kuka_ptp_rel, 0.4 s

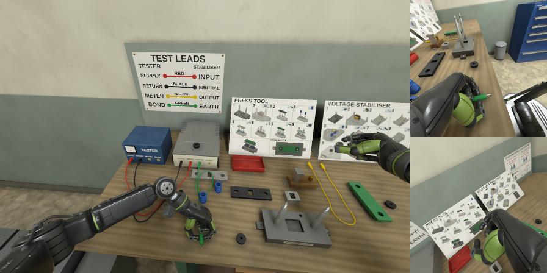R joints 73 90 -67 130 41 -48 131, 501 -330 315, 66 57 -50, 65 -76 -1, 13, tips 17 27 106, 17 67 108, 7 43 74, -10 41 66, -22 39 60. L joints 41 35 -63 95 93 -66 -25, 342 39 -4, -47 -12 -87, -24 97 0, 1, tips 18 -34 106, 20 -56 108, 6 -43 71, -10 -40 63, -21 -39 57. Torso joints 467. Base. Camera 109 7 602, 80 8 -59, 9 -100 0

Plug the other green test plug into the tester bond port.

R: GRIP(12.7)
L: GRIP(0.0)
L: SET_middle({middle_x 0.0, middle_y -0.1, middle_z -4.0})
L: SET_ring({ring_x 0.1, ring_y 0.0, ring_z -4.9})
L: SET_little({little_x -0.4, little_y -0.8, little_z -3.4})
